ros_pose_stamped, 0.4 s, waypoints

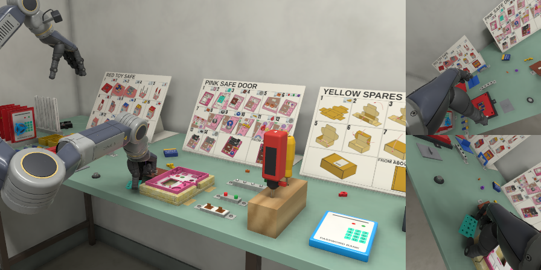R 581 -333 3, 0 0 -100, 87 48 0, 30, tips 15 16 109, 16 77 108, 6 44 67, -10 41 59, -22 41 53. L 606 -41 317, 0 0 -100, -100 0 0, 96, tips 15 12 123, 21 -106 124, 4 -106 125, -13 -107 122, -28 -104 102. Base. Camera -162 -1008 428, 82 50 -27, 52 -86 -1
right_pose: {position: {x: 0.5810, y: -0.3332, z: 0.0028}, orientation: {x: -0.508, y: -0.862, z: 0.000, w: 0.000}}
right_gripper: {position: 0.0298}
right_thumb: {thumb_x: 0.0154, thumb_y: 0.0156, thumb_z: 0.1087}
right_index: {index_x: 0.0159, index_y: 0.0772, index_z: 0.1082}
right_middle: {middle_x: 0.0060, middle_y: 0.0436, middle_z: 0.0667}
right_ring: {ring_x: -0.0103, ring_y: 0.0414, ring_z: 0.0594}
right_little: {little_x: -0.0216, little_y: 0.0406, little_z: 0.0534}
left_pose: {position: {x: 0.6064, y: -0.0411, z: 0.3169}, orientation: {x: 0.707, y: -0.707, z: -0.002, w: 0.000}}
left_gripper: {position: 0.0960}
left_thumb: {thumb_x: 0.0151, thumb_y: 0.0120, thumb_z: 0.1231}
left_index: {index_x: 0.0211, index_y: -0.1057, index_z: 0.1242}
left_middle: {middle_x: 0.0040, middle_y: -0.1062, middle_z: 0.1253}
left_ring: {ring_x: -0.0125, ring_y: -0.1069, ring_z: 0.1215}
left_little: {little_x: -0.0281, little_y: -0.1044, little_z: 0.1022}
base: {forward: 0.0000, left: 0.0000, turn_left: 0.000}

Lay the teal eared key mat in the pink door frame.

right_pose: {position: {x: 0.5819, y: -0.3329, z: 0.0201}, orientation: {x: -0.508, y: -0.862, z: 0.000, w: 0.000}}
right_gripper: {position: 0.0269}
right_thumb: {thumb_x: 0.0154, thumb_y: 0.0172, thumb_z: 0.1083}
right_index: {index_x: 0.0158, index_y: 0.0755, index_z: 0.1077}
right_middle: {middle_x: 0.0060, middle_y: 0.0436, middle_z: 0.0672}
right_ring: {ring_x: -0.0105, ring_y: 0.0416, ring_z: 0.0593}
right_little: {little_x: -0.0212, little_y: 0.0405, little_z: 0.0532}
left_pose: {position: {x: 0.6063, y: -0.0410, z: 0.3168}, orientation: {x: 0.707, y: -0.707, z: -0.001, w: 0.000}}
